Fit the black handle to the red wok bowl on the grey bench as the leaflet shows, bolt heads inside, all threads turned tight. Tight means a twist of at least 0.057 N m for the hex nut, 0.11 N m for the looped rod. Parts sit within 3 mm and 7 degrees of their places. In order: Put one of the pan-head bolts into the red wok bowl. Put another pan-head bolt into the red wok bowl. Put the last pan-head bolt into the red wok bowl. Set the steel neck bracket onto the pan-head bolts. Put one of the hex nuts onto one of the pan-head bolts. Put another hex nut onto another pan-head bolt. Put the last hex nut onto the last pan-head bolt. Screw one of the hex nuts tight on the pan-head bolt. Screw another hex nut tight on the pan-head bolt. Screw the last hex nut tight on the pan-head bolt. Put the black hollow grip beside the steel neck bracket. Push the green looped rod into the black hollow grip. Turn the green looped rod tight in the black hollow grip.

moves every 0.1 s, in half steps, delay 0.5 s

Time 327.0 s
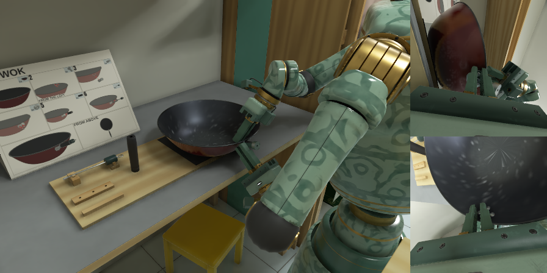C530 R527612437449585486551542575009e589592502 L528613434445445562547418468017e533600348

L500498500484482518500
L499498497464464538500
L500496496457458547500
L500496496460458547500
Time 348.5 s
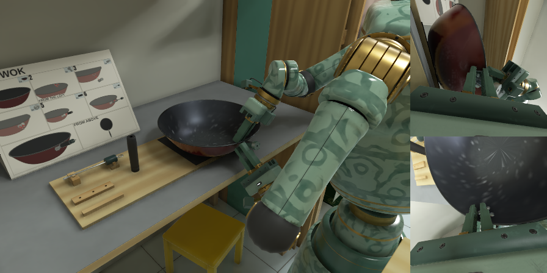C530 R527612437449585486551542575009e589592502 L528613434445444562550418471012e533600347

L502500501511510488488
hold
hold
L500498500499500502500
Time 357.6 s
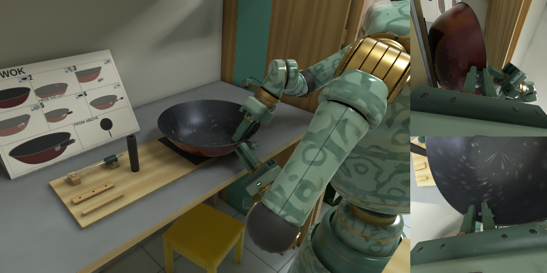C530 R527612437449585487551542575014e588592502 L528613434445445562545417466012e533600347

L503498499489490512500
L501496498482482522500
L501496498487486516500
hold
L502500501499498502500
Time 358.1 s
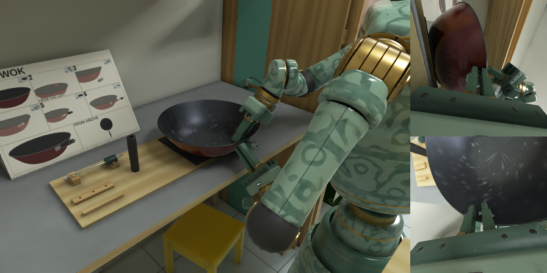C530 R527612437449585487551542575014e588592502 L528613434445445562545417466007e533600347

hold
L500498500
hold
hold
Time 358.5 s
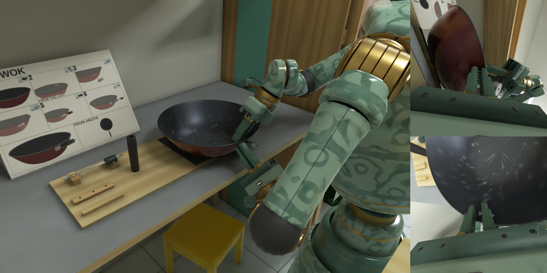C530 R527612437449585487551542575014e588592502 L528613434445445563555420478007e534600346

L500498500497496505500
L500498500494492508500
hold
hold
hold
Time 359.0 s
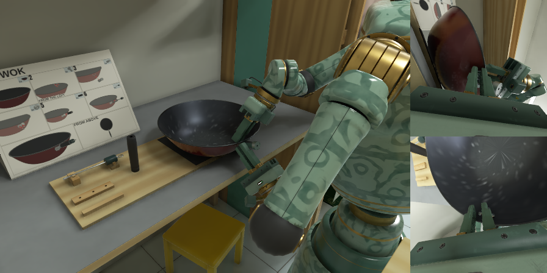C530 R527612437449585487551542575014e588592502 L528613434445445563556420479007e534600346

L500500500510510489500
L500500500517518480510
L500500500515514485505
L502500501505506494500
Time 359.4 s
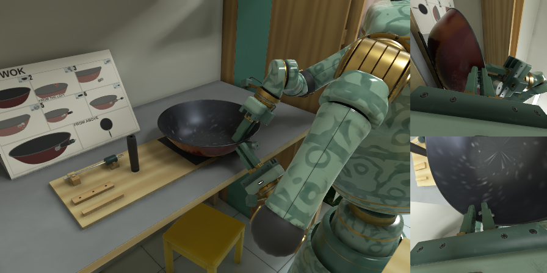C530 R527612437449585487551542575014e588592502 L528613434445445562559421483007e535601345

L502498501
hold
hold
hold
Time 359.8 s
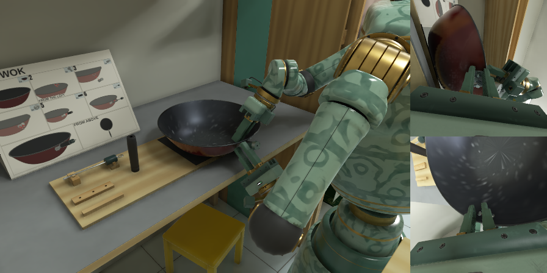C530 R527612437449585487551542575014e588592502 L528613434445445562550418472017e534600346

hold
L498502499521520477500
L496504500539542455500e476492519
L497502501549550445500
L499502502546546447500
L501502503528530467500
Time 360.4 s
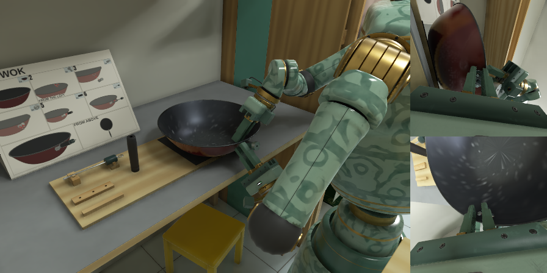C530 R527612437449585487551542575014e588592502 L528613434445445563549418471012e534600346

L499500502510510489488
hold
hold
hold
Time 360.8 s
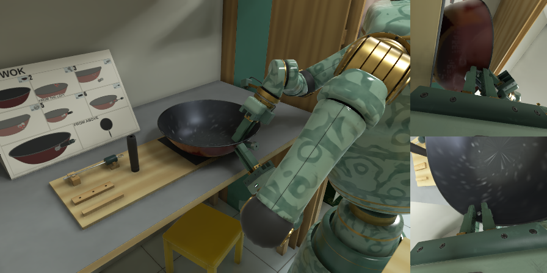C530 R527612437449585487551542575014e588592502 L528614434445445563516419443012e530599349

L500500500500500500500
L500500500505504496500
L502500501507508490500
L502500501508510489500
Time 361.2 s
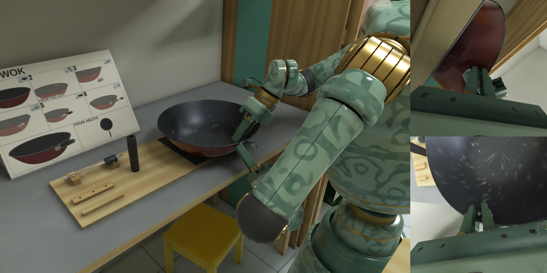C530 R527612437449585487551542575014e588592502 L528614434445445563497427432008e529599351

L502500501510510489500
L500500500504502497500
L500498500494494508500
L500498500488488514500
L501498498487486516500
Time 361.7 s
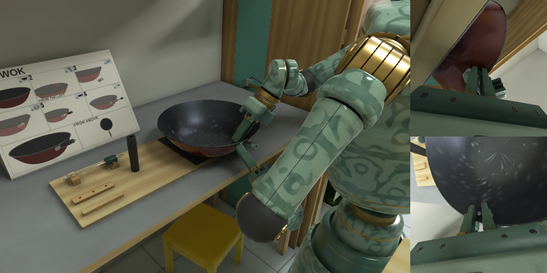C530 R527612437449585487551542575014e588592502 L528614434445445563492429430008e529599351

L501498498490490511500
hold
hold
L500498500493490510500
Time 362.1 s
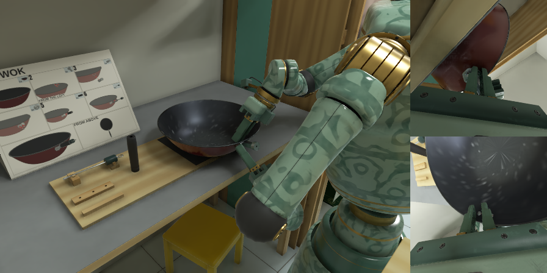C530 R527612437449585487551542575014e588592502 L528614434445445563490430429008e528599351

L501498498485484519500
L501498498488488514500
hold
hold
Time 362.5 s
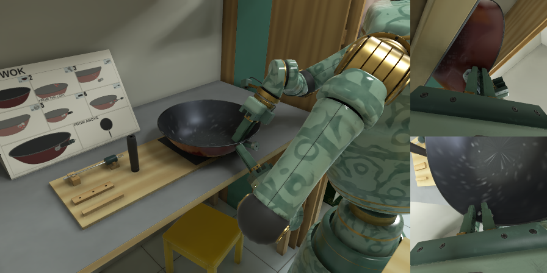C530 R527612437449585487551542575014e588592502 L528614434445445563499425434008e529599350

L500500500504502497500
L500500500505506494510e494500508
L500500500505504496504
hold
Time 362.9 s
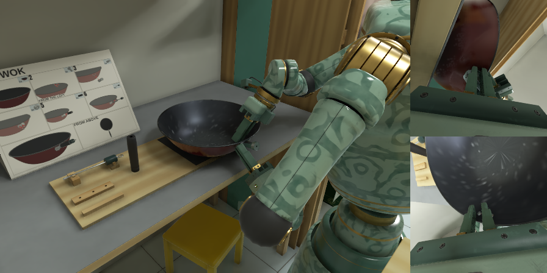C530 R527612437449585487551542575014e588592502 L528614434445445563511421440008e530599349

hold
hold
hold
R500500500500500500506 L505502496
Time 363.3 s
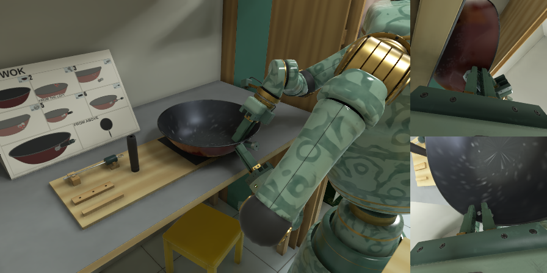C530 R527612437449585487551542575014e588592502 L528614434445445563508422438018e530599350

L506506492
L505516491
L503522495
R499496502 L500526504495496504500
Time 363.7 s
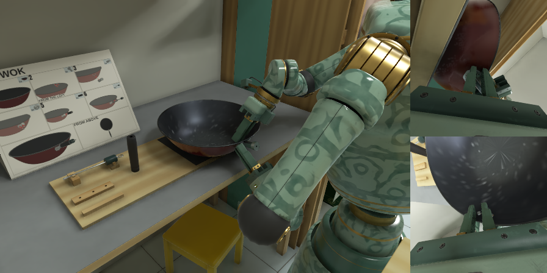C530 R527612437449585487551542575014e588592502 L527614434445445563507422438012e529599350

R497494505 L501528514490490511500
R502494510500498500500 L516518526481480524500
R507494513501496503500 L531506532471470534500
R515492515503494504500 L537496528468468535500
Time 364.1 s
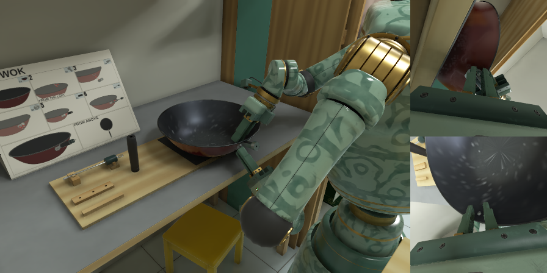C530 R527612437449585487551542575020e588592502 L528617432445445563507422438012e531600349

R519494515503492504500 L535490523470472532500
R519496512 L526478507483484520500e507502495
R515500510502496501500 L517468493
R511500506502496501500 L505474491
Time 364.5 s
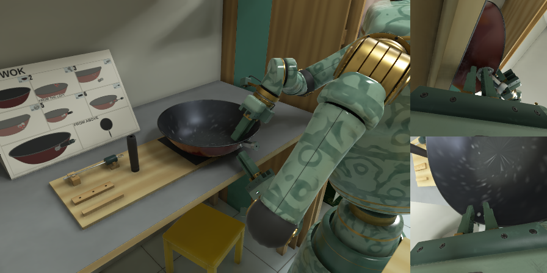C530 R527611439449585486550542576020e588592503 L530621436446444563524418448012e534604353

R507498504 L496484498
L496492503500500500500
hold
L501498498
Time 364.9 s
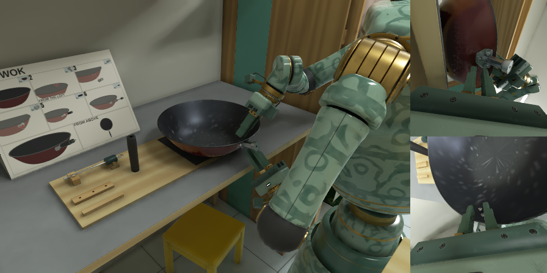C530 R530610441447584485546542578020e591592507 L536619440446445563546418467012e539607353

hold
hold
L498498499
L496498500
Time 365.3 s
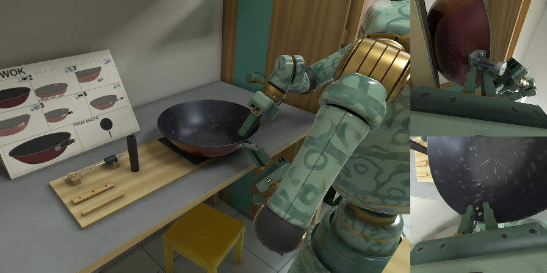C530 R531610442447584485544542579020e592592509 L537615439446445563546418468012e538605351

L496496500
L497496501
hold
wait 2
L502500501500500500488
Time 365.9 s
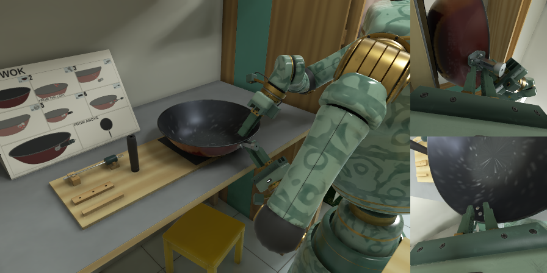C530 R531610442447584485544542579020e592592509 L536614439446445563546418468012e537605351

hold
hold
hold
hold
L500498500
